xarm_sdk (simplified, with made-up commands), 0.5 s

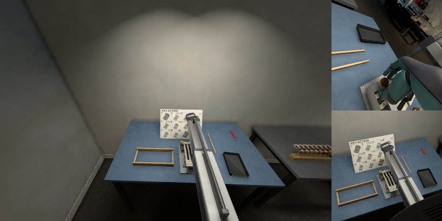R 698 -75 113, 6 4 -100, -86 -51 -8, 34, tips 15 23 122, 24 72 123, 6 72 123, -8 31 78, -18 32 70. Base. Camera 43 173 872, 83 2 -56, 3 -100 0
arm.set_servo_cartesian([698.0, -74.6, 113.3, -175.7, 0.1, -59.2])
arm.set_gripper_position(313)
arm.move_thumb(15.1, 23.0, 122.0)
arm.move_index(23.7, 72.2, 122.9)
arm.move_middle(5.9, 72.4, 123.2)
arm.move_ring(-8.3, 31.4, 77.9)
arm.move_little(-18.2, 32.2, 70.3)
base.move(0.0, 0.0, 0.0)

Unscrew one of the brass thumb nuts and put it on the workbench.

arm.set_servo_cartesian([698.0, -74.6, 113.6, -175.7, 0.2, -59.1])
arm.set_gripper_position(167)
arm.move_thumb(15.2, 28.6, 122.0)
arm.move_index(23.7, 63.5, 122.9)
arm.move_middle(5.9, 62.6, 123.2)
arm.move_ring(-8.3, 31.1, 76.9)
arm.move_little(-17.9, 32.5, 70.9)
base.move(0.1, -0.1, 0.0)
